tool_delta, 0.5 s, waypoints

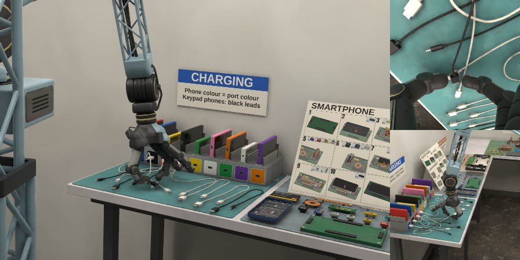R -101 475 1558, 14 99 -4, 75 -8 65, 22, tips 0 -24 158, 30 124 158, 0 22 160, -30 124 157. Camera 495, 1 20 98, 100 -5 0

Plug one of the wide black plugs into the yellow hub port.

R496501501512501486501t500500500i500502499m500500500r500501500
